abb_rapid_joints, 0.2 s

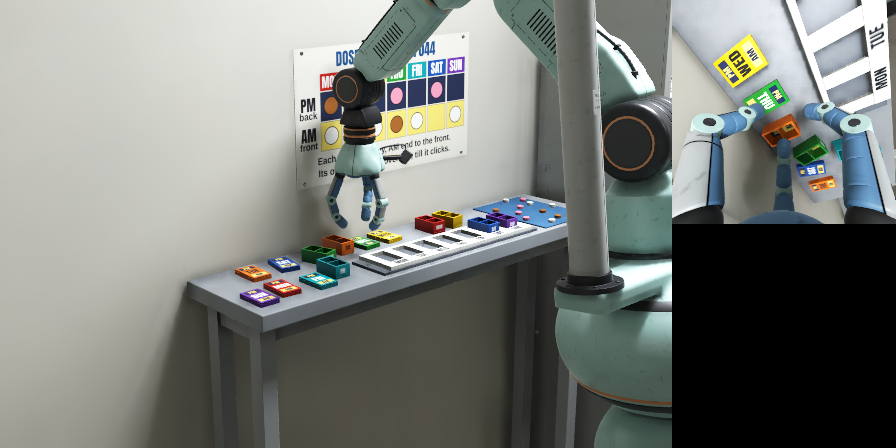R joints -12 33 96 -3 44 -109, 504 109 911, 0 -1 -100, -55 83 -1, 51, tips 0 -34 147, 29 17 147, -29 16 147. Torso joints 280. Base. Camera -861 1261 1416, 75 -60 -28, -63 -78 -2
MoveAbsJ [-12.0,33.2,95.6,-2.9,43.7,-109.4], vmax, fine, tool0;
g_MoveTo 50.7;
Set_thumb [0.0,-33.7,146.7];
Set_index [29.0,16.8,147.0];
Set_middle [-28.6,16.2,147.1];
Set_torso [280.4];
Set_base [0.0,0.0,0.0];

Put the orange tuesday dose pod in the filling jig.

MoveAbsJ [-14.7,35.8,91.4,-3.1,45.3,-107.0], vmax, fine, tool0;
g_MoveTo 50.9;
Set_thumb [0.0,-33.1,146.6];
Set_index [29.1,16.8,147.0];
Set_middle [-28.6,16.4,147.0];
Set_base [-0.1,-0.1,0.0];
